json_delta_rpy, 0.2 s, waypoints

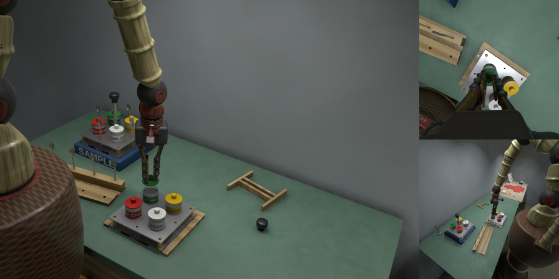R 454 -56 138, 0 1 -100, 72 -69 0, 13. Base. Camera -297 -838 896, 69 52 -50, 64 -77 8

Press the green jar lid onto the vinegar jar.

{"arm": {"position": {"x": -0.3, "y": -2.8, "z": -6.0}, "rotation": {"roll": -0.1, "pitch": 0.1, "yaw": 0.3}, "grip": 0.00}, "base": {"forward": 0.2, "left": 0.5, "turn_left": 0.0}}
